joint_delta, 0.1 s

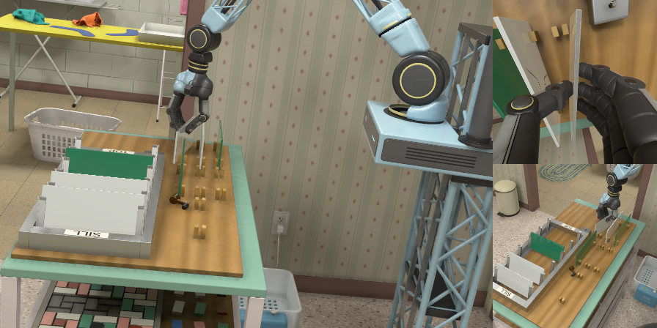R joints 18 39 1 108 0 27 -11, 698 -191 112, 11 -1 -99, 99 -11 11, 0, tips 0 -13 176, 30 9 178, 0 10 177, -30 11 178. Torso joints 613. Camera 424 1785 679, 3 -95 -32, -99 -8 13

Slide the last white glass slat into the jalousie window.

R500469500499500532501500t500526487i500484493m500489495r500487494
